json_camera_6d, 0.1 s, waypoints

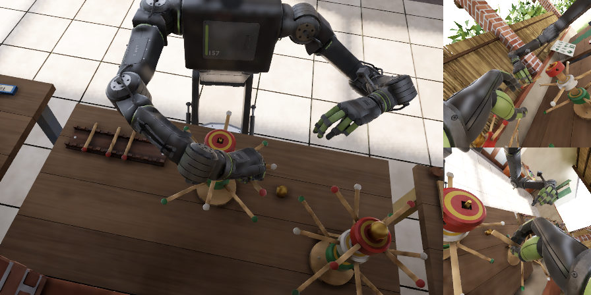R 68 75 839, 20 58 79, 80 -56 20, 7, tips 15 36 124, 24 58 125, 6 59 125, -10 43 55, -22 42 51. L 271 -37 864, -59 70 40, 65 12 75, 48, tips 15 -15 125, 24 -78 125, 6 -78 125, -10 -40 66, -22 -39 59. Base. Camera 1073, 5 -52 -85
{"right": {"position": [0.068, 0.075, 0.839], "rotation": [-0.561, -0.595, 0.576, 0.803, -0.561, 0.202], "gripper": 0.007, "thumb": [0.015, 0.036, 0.124], "index": [0.024, 0.058, 0.125], "middle": [0.006, 0.059, 0.125], "ring": [-0.010, 0.043, 0.055], "little": [-0.022, 0.042, 0.051]}, "left": {"position": [0.271, -0.037, 0.864], "rotation": [-0.471, -0.709, 0.526, 0.652, 0.122, 0.749], "gripper": 0.048, "thumb": [0.015, -0.015, 0.125], "index": [0.024, -0.078, 0.125], "middle": [0.006, -0.078, 0.125], "ring": [-0.010, -0.040, 0.066], "little": [-0.022, -0.039, 0.059]}, "base": [0.000, 0.000, 0.000]}

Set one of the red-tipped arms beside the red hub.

{"right": {"position": [0.066, 0.065, 0.854], "rotation": [-0.566, -0.589, 0.576, 0.797, -0.571, 0.199], "gripper": 0.000, "thumb": [0.017, 0.050, 0.120], "index": [0.023, 0.052, 0.123], "middle": [0.006, 0.052, 0.122], "ring": [-0.010, 0.044, 0.055], "little": [-0.021, 0.042, 0.051]}, "left": {"position": [0.270, -0.038, 0.864], "rotation": [-0.469, -0.709, 0.527, 0.658, 0.117, 0.743], "gripper": 0.049, "thumb": [0.015, -0.015, 0.125], "index": [0.024, -0.078, 0.125], "middle": [0.006, -0.078, 0.125], "ring": [-0.010, -0.040, 0.066], "little": [-0.021, -0.039, 0.059]}, "base": [0.000, 0.000, 0.000]}
